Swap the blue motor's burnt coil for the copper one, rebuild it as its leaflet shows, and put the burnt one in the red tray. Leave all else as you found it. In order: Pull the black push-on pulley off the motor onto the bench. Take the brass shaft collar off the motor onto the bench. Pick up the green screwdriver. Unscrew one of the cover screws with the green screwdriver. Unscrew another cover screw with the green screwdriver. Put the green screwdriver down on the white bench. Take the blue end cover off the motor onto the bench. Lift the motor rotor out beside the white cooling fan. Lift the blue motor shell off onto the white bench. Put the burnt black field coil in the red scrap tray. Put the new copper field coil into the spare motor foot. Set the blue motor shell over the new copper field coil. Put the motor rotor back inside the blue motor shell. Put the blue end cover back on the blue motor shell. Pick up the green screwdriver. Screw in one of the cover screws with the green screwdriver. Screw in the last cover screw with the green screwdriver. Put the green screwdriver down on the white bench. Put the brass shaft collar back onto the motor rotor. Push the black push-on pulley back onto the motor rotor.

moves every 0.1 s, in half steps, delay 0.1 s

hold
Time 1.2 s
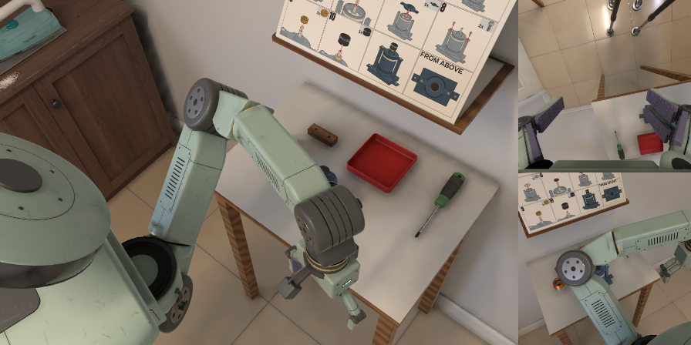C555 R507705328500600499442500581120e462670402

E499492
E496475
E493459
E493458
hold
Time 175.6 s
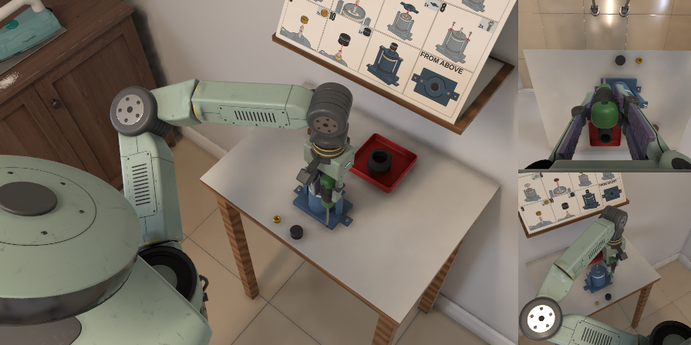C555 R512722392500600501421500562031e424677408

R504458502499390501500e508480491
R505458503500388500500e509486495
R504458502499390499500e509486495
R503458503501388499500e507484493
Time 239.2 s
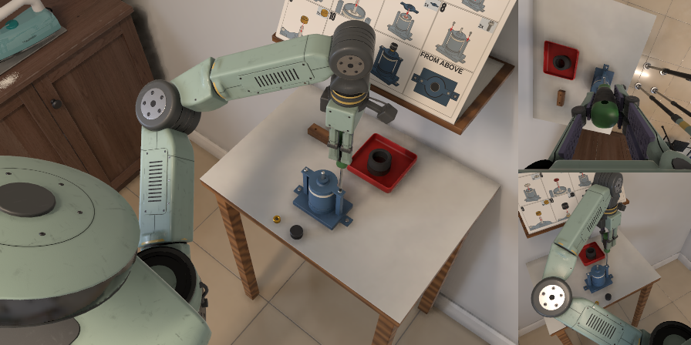C555 R520701401499600500450500414031e439676409

hold
hold
hold
R501504499500550500500e496496498
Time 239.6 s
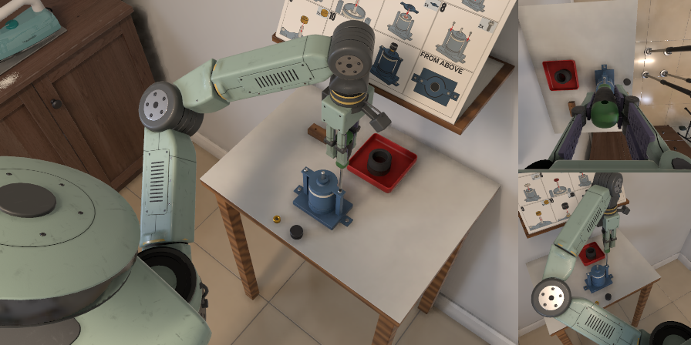C555 R520701401499600500430500428031e439677410

R500504500500598500500e499504501
R500504500499618501500e496502501
R500504500497622500500e492498500
R500504500500624500500e496502501
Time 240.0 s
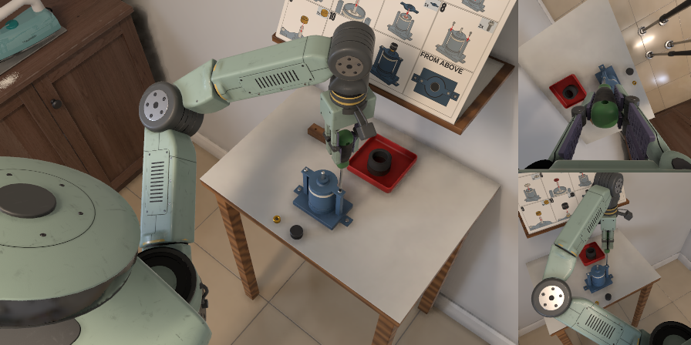C555 R520701401499600500403499474031e439677410

R499504499500616500500e492500500
R500504500500576500500e492494497
hold
R501504501499508499500
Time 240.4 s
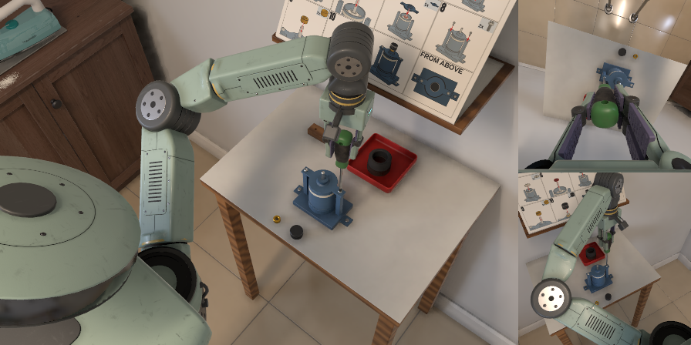C555 R520701401499600501411499546031e438676409

hold
hold
R501490499500500500500
R503478500501494499500
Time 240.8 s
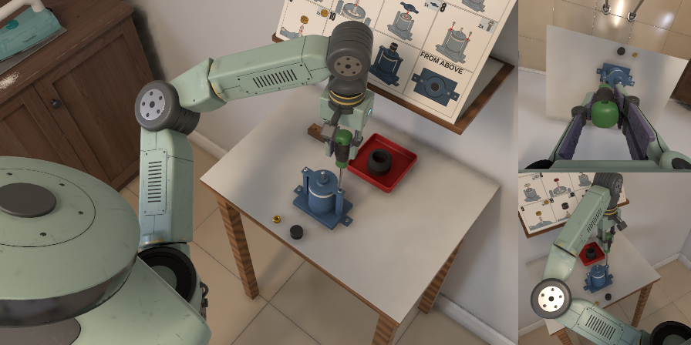C555 R520701401499600501412499548031e438676409

R507470499505488493500
R514484501512480489500
R531520502523466487500
R545554503535452485500
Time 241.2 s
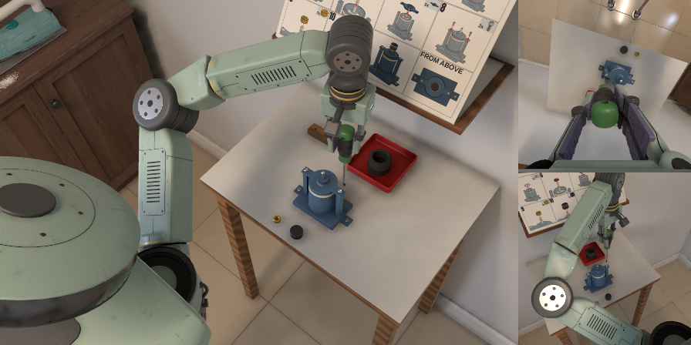C555 R521697401503600504409501540031e438673408

R550580499540444488500e534496496
R550592496540440494500e564500496
R547596496534440499500e591510497
R544596495532442503500e607520493
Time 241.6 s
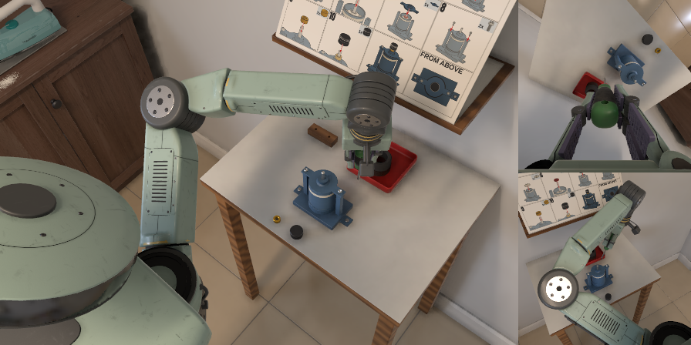C555 R531712401502595532400501504031e444671406

R533580495525456504500e591524494
R523564496517468504500
R513548494503484500500
R506540489492494497500
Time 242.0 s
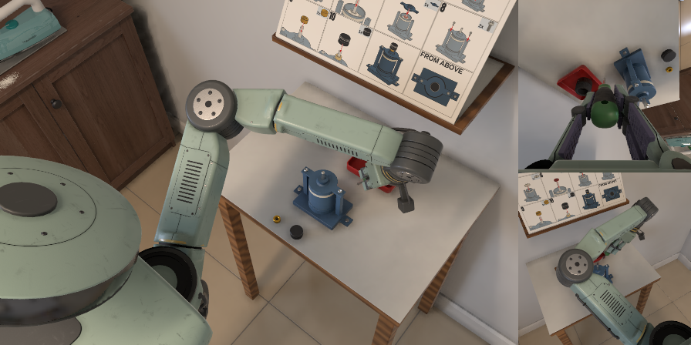C555 R538729401485587547405500470031e463675405

R507534478478500493500
R510530469468500491500
R510534467461502489500e480532520
R510538469460500488500e472536523
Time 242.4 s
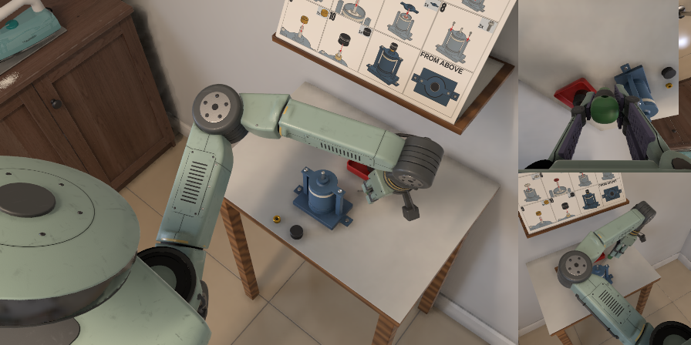C555 R540736396488593536405500468031e463680407

R509540471461500487500
R510540472461500487500
R509540474461502487500
R508542476460500488500
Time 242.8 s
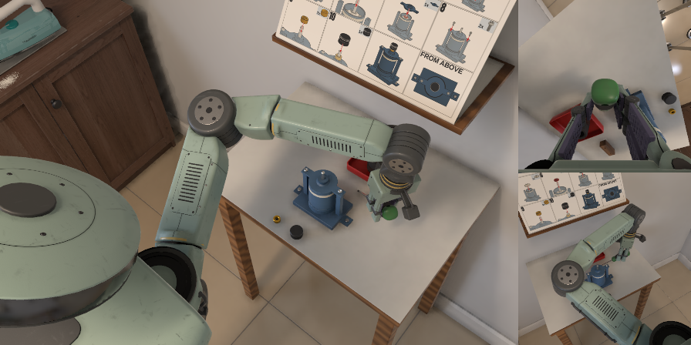C555 R543744390498600507405500468031e457692413

R507544478460500488500
R505544482462500488500
R504542486467500490500
R502534490474500491500
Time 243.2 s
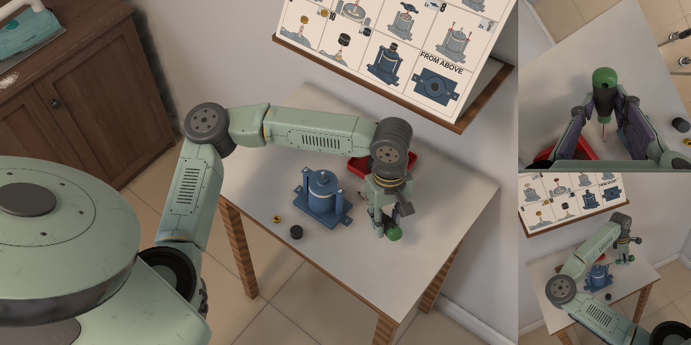C555 R544752386506598483405500468031e453703416

R502522493482500495500
hold
hold
R512502495507482505500
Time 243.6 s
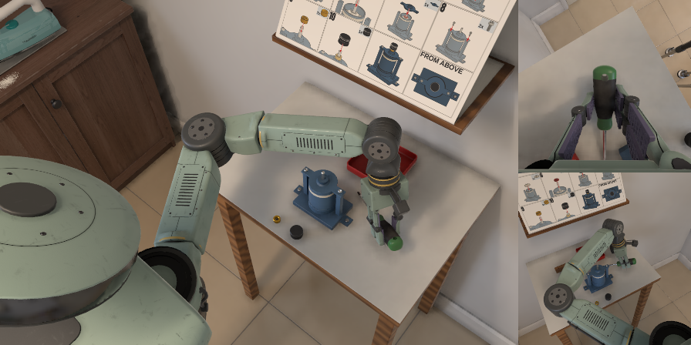C555 R544757384510595471405500468031e450711417

R526504490515464508500
R535504488521454511500
R535504488520450514500
R533506492516446512500
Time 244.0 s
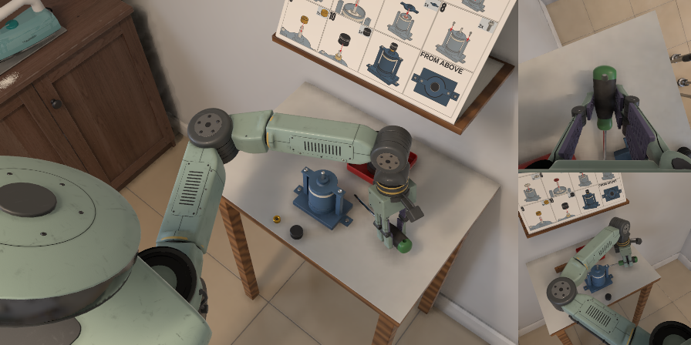C555 R549758383509598482414498449030e456705416

R533506495512446513500
R531508499507448510500
R531508502502448509500
R527510506500448506500
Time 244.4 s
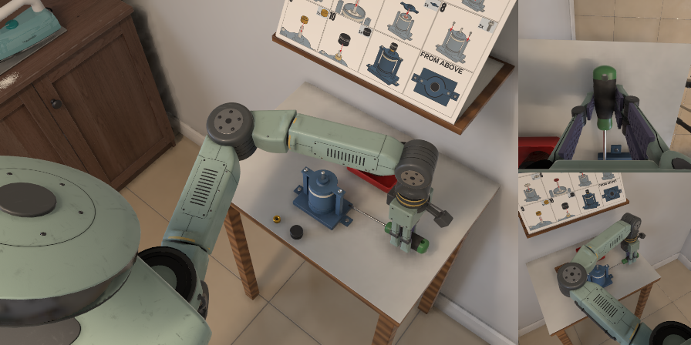C555 R556759382503600493443496418030e469698411

R525510510497450503500
R525510516496450501500
R526508520492450500500
R530504524492450497500
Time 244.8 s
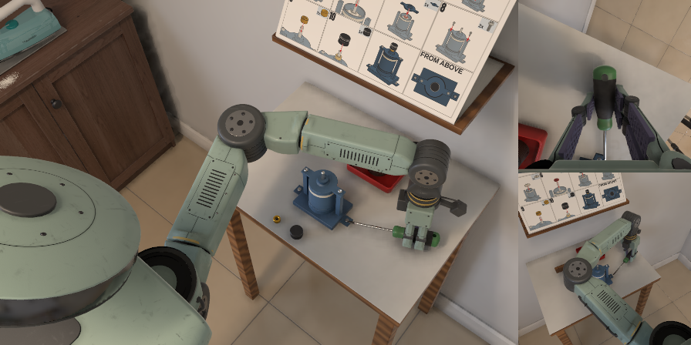C555 R561761384503600492473493404030e471698410

R530500530492450494500
R533498534492450494500
R533498540493452493500
R532498536495460491500
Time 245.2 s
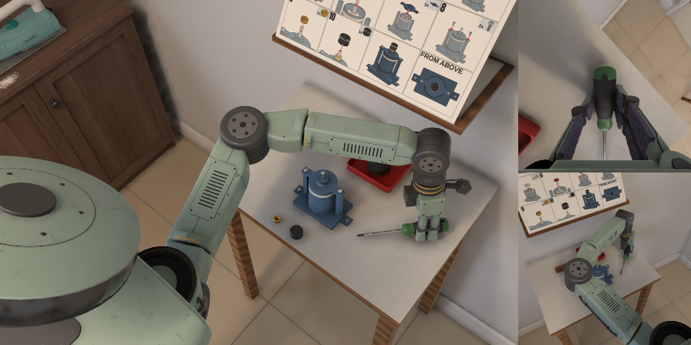C555 R568762391511599488513486402030e472700410

R527498533499468493500
R524498530503474495500
R523500528504476496500
R523500528504474496500
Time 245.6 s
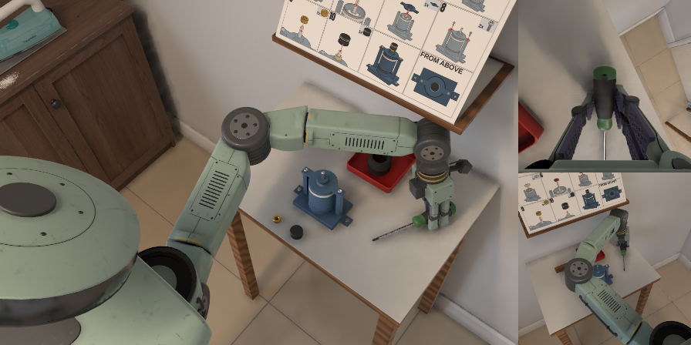C555 R573762397517598490532485407030e473700410

R523500528506474497500
R523500528507474499500
R521502529507474502500
R521504529507474505500
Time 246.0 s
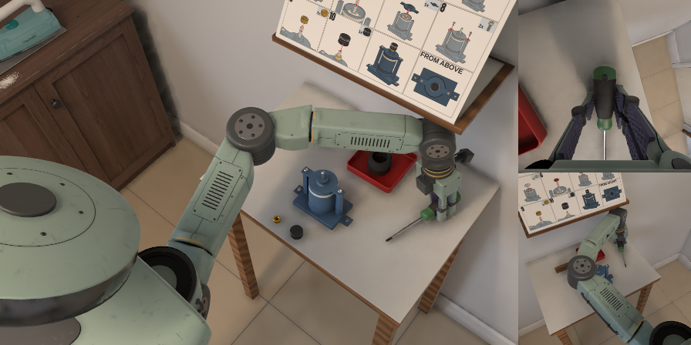C555 R578762404519598498551488415030e477699408

R521504529508474506500
R521506529510474505500
R521506529510474505500
R521506527508474506500
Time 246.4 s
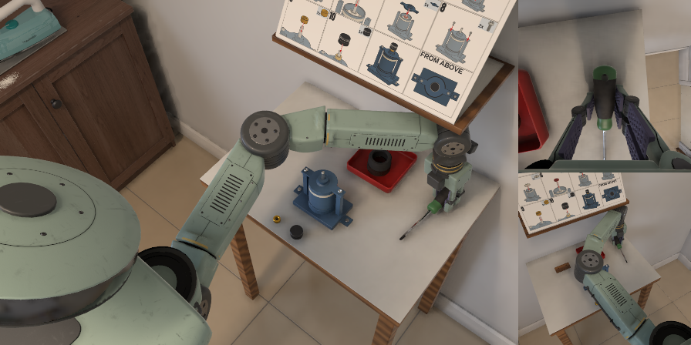C555 R583763410514599505567495426030e485698404

R520506525507474505500
R512504516507484502500
R504502507504494499500
hold
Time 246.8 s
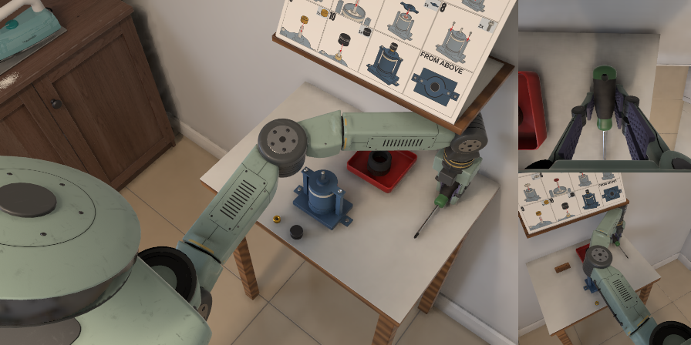C555 R585764414508599510577500436030e491699400

hold
R503504500501500499514
hold
hold
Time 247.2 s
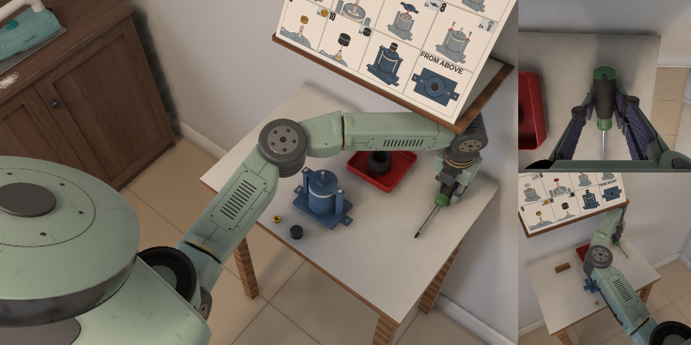C555 R586764414508599510577500436032e491699400

hold
R499498501501500499500
hold
hold
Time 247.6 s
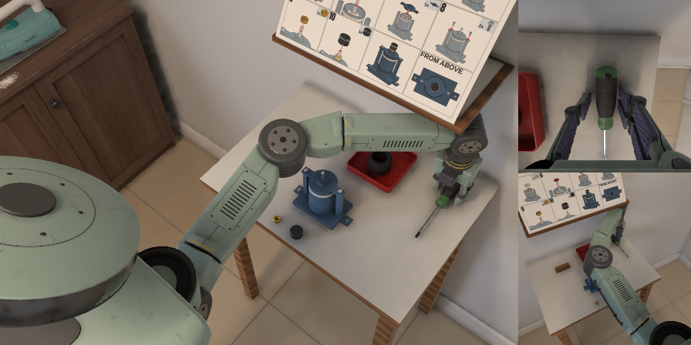C555 R586764414509599510577500436045e490699400

hold
R495494494511508485500
R489486488521516470500
R480476483527520465500
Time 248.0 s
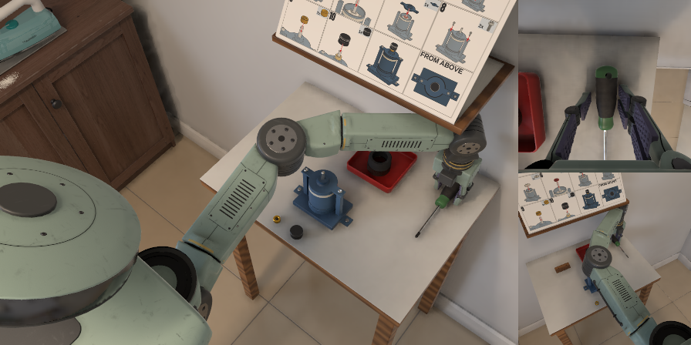C555 R586764414513598513576499435045e488697402

R473468481524520467500
R466464483521520476500
R455458486516520485500e424472520
R441450488516524494500e421490523
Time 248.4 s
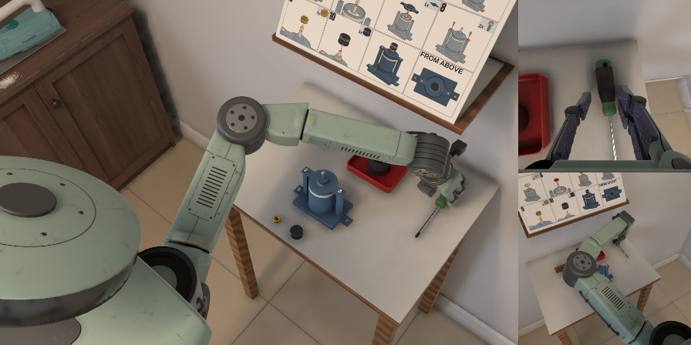C555 R579756410539588528564497423045e466687409

R425444494516526499500e414492521
R415444495514526506500e414500518
R410444495513524512500e417498512
R407448495512524516500e421510511
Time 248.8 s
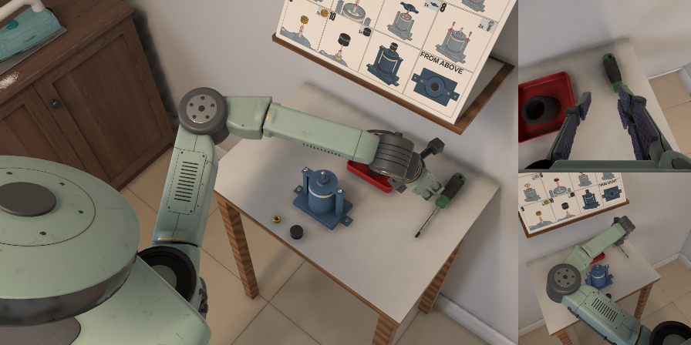C555 R563745408544585530548506413045e447686413

R404450495512526519500e422498503
R401454495513528521500e420484494
R400456493513528521500
R398462492512528519500e420486486
